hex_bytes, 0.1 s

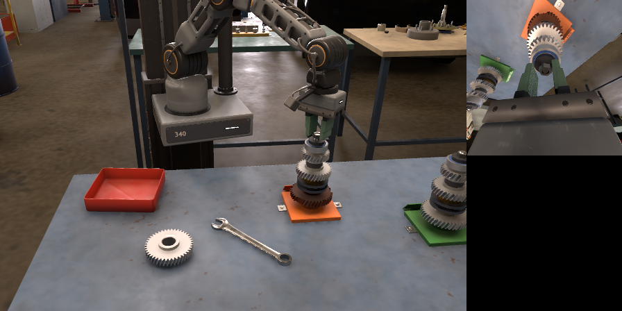R 206 410 899, 0 100 0, -75 0 66, 28. Base. Camera 636, 0 47 88, 100 0 0

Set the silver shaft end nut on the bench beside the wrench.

8038067FF801802A88B3F800800800
